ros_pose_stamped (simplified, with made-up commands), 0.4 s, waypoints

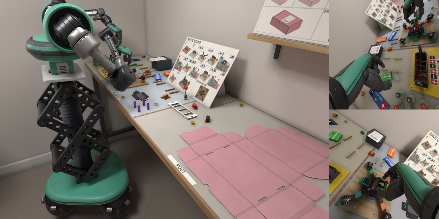R 325 25 116, -2 15 -99, 100 1 -1, 23, tips 15 19 124, 16 70 125, 6 45 63, -11 43 56, -22 42 51. L 379 354 184, 1 -1 -100, -63 77 -1, 33, tips 15 -13 125, 15 -80 125, 6 -43 74, -10 -40 66, -21 -39 59. Base. Camera -69 -1243 494, 41 78 -47, 88 -47 -1
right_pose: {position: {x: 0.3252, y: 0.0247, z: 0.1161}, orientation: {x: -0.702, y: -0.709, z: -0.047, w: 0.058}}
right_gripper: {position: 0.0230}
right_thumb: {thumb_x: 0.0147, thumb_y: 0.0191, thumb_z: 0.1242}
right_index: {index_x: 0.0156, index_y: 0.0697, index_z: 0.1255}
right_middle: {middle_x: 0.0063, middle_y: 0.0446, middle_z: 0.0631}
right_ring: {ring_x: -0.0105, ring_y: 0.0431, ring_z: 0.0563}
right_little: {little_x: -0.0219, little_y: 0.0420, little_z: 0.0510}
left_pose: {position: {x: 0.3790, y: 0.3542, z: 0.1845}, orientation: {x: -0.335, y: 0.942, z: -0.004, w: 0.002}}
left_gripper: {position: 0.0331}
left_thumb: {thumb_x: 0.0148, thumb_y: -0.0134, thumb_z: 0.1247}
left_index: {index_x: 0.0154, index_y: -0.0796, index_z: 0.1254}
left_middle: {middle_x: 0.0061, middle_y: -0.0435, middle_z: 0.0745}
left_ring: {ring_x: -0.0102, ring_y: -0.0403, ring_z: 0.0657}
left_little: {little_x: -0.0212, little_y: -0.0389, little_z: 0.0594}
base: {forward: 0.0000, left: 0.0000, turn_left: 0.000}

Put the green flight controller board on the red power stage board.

right_pose: {position: {x: 0.3235, y: 0.0253, z: 0.0850}, orientation: {x: -0.702, y: -0.708, z: -0.047, w: 0.061}}
right_gripper: {position: 0.0088}
right_thumb: {thumb_x: 0.0158, thumb_y: 0.0231, thumb_z: 0.1232}
right_index: {index_x: 0.0156, index_y: 0.0647, index_z: 0.1244}
right_middle: {middle_x: 0.0063, middle_y: 0.0446, middle_z: 0.0661}
right_ring: {ring_x: -0.0105, ring_y: 0.0421, ring_z: 0.0583}
right_little: {little_x: -0.0209, little_y: 0.0410, little_z: 0.0530}
left_pose: {position: {x: 0.3791, y: 0.3536, z: 0.1847}, orientation: {x: -0.336, y: 0.942, z: -0.004, w: 0.002}}
left_thumb: {thumb_x: 0.0147, thumb_y: -0.0137, thumb_z: 0.1247}
left_index: {index_x: 0.0154, index_y: -0.0798, index_z: 0.1254}
left_middle: {middle_x: 0.0061, middle_y: -0.0439, middle_z: 0.0742}
left_ring: {ring_x: -0.0103, ring_y: -0.0404, ring_z: 0.0648}
left_little: {little_x: -0.0211, little_y: -0.0389, little_z: 0.0591}
base: {forward: 0.0000, left: 0.0001, turn_left: 0.000}
